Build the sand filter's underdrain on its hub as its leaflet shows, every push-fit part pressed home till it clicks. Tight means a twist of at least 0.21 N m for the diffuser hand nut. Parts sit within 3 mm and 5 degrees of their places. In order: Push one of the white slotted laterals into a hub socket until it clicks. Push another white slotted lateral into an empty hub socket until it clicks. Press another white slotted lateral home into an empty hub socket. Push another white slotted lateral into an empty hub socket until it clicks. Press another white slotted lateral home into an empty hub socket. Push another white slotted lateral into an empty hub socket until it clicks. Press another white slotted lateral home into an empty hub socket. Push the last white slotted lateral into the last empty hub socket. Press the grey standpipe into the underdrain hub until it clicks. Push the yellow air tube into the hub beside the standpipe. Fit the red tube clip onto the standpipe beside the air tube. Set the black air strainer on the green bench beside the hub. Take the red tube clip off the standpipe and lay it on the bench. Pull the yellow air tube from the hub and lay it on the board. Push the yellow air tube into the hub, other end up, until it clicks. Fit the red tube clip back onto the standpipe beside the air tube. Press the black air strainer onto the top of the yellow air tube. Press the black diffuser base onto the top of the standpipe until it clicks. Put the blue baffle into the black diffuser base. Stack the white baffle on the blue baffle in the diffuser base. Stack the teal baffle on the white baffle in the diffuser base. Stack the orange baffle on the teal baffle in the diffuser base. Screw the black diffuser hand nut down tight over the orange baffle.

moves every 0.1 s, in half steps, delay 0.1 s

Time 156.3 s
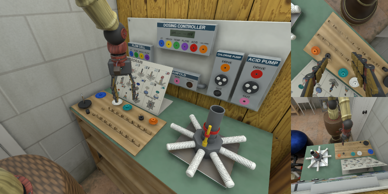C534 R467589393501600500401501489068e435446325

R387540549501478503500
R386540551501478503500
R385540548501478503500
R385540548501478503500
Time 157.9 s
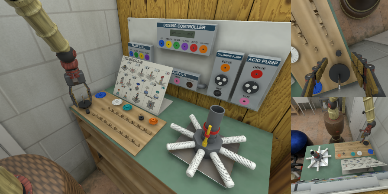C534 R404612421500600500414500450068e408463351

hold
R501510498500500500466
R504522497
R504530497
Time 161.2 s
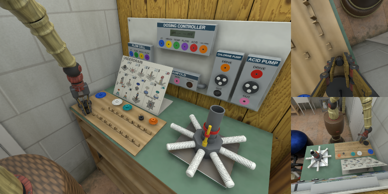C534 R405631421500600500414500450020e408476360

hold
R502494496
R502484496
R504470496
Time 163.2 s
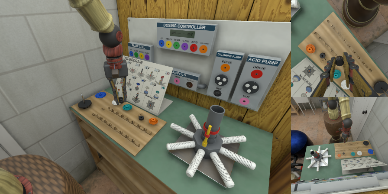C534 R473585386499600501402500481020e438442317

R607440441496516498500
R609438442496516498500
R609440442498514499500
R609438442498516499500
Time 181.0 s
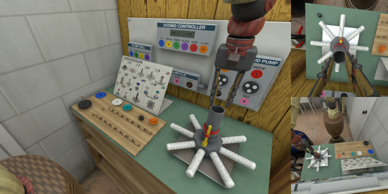C534 R563567352500600501414500551032e477454308

R497496501500500500540
hold
hold
R496496498
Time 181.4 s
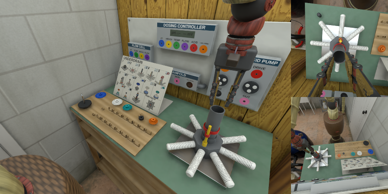C534 R563567352500600500414500551034e477454308

hold
hold
hold
hold
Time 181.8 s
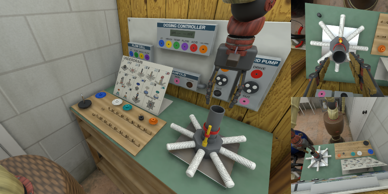C534 R563567352500600501414500551066e477454308

hold
hold
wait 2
R496512498
R498530499
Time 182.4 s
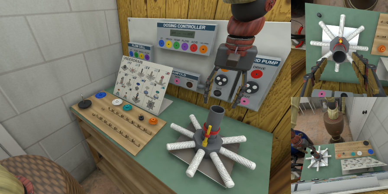C534 R563568352500600501414500551072e477454308

R498548499
R500554500501498498500
R496560500
R496560500
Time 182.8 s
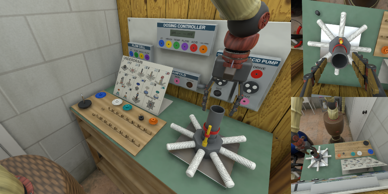C534 R563579352500600501414500551072e480458310

R497558501
R498556499
R498552499
R498544499
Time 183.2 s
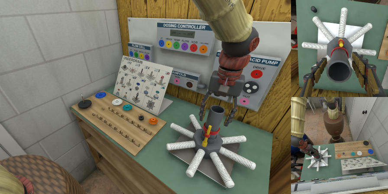C534 R563592352500600501414500551072e484463312

R496536500
R496526500
R498512499
R498502499
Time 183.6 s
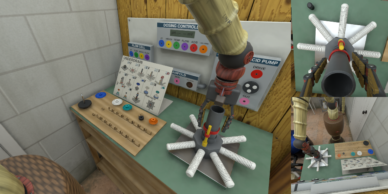C534 R563598352501600501414500551072e486466313

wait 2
R496496498500500500478
hold
R498496499
hold
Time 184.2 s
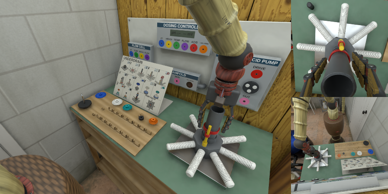C534 R563598352501600501414500551068e486467313

hold
hold
hold
hold
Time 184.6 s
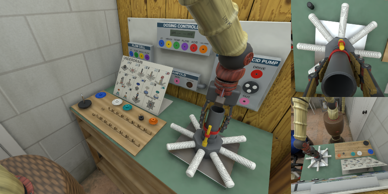C534 R563598352501600501414500551058e486467313

hold
hold
R496492498
R496486498
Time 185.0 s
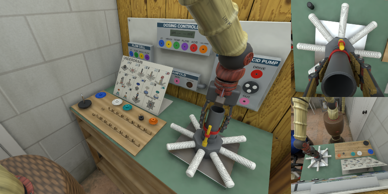C534 R563598352500600501414500551058e486467313

R498478499
R498476499
R496468498
R496458498
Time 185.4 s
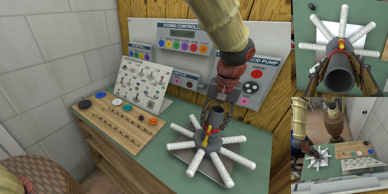C534 R563594352501600501414500551058e485465312

R496446500
R496444500
R496442498
R496442498
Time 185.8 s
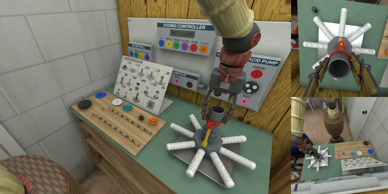C534 R563584352501600501414500551058e481460310

R496442498
R496442498
R496444498
R498450499
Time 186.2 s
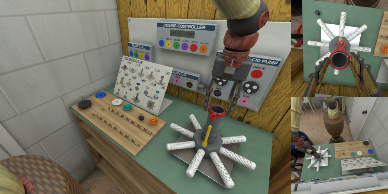C534 R563573352501600501414500551058e478455309

R498466499
R498482499
hold
hold
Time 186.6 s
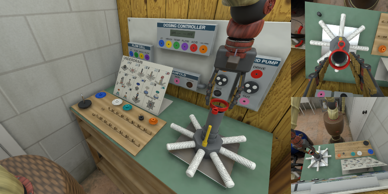C534 R563569352500600501414500551058e477454308

hold
R494474504
R491458513
R484462546
R475494582
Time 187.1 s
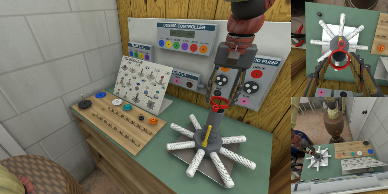C534 R562564354501600501414500551058e475453309

R471534604
R471566608
R470584601
R470588597
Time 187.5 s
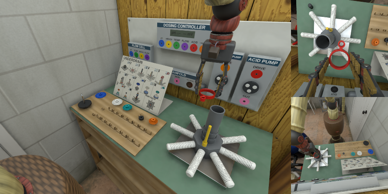C534 R557572375500600499414500551058e478461321

R469590594
R471592595
R473598591
R475602586
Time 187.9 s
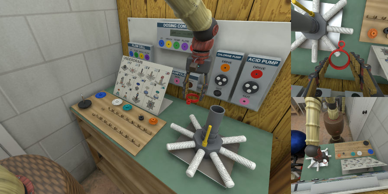C534 R552591394500600500414500551058e481475335

R478610576
R482614564
R485616548
R488608534
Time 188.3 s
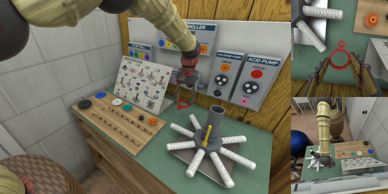C534 R548614409500600499414500551058e484492346

R491584518
R496558504
R501526498
hold
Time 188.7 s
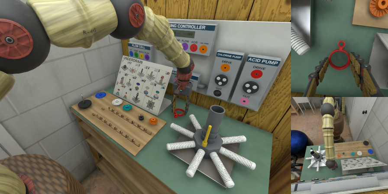C534 R547631413501600500414500551058e485502350

hold
hold
hold
R499502502
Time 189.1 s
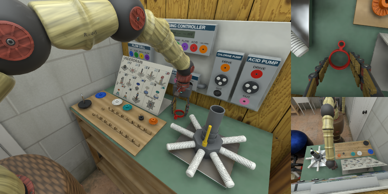C534 R547631413501600500414500551058e485502350

R499508502
R497510501
R497506501
R498500499
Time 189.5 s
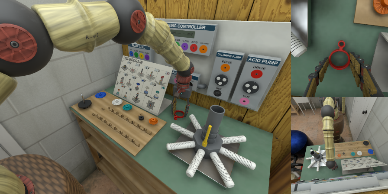C534 R547633413501600500414500551058e486504350

hold
hold
hold
R496498498498500499510
hold
